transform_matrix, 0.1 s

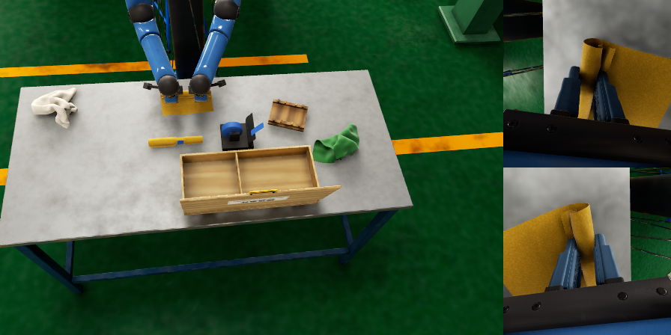R 396 -110 882, -51 3 -86, -86 6 51, 21. L 403 5 883, -52 4 -86, 85 -6 -52, 21. Base. Camera 1534 -88 2312, -46 15 -88, 18 98 8
right matrix: -0.064 -0.856 -0.513 0.396 -0.998 0.055 0.033 -0.110 0.000 0.515 -0.857 0.882; gripper: 0.021
left matrix: 0.066 0.854 -0.517 0.403 0.998 -0.055 0.037 0.005 0.003 -0.518 -0.855 0.883; gripper: 0.021
base: 0.000 0.000 0.000

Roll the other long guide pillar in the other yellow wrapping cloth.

right matrix: -0.064 -0.879 -0.473 0.396 -0.998 0.057 0.029 -0.109 0.002 0.474 -0.880 0.880; gripper: 0.011
left matrix: 0.067 0.878 -0.475 0.404 0.998 -0.058 0.033 0.006 0.002 -0.476 -0.880 0.880; gripper: 0.012
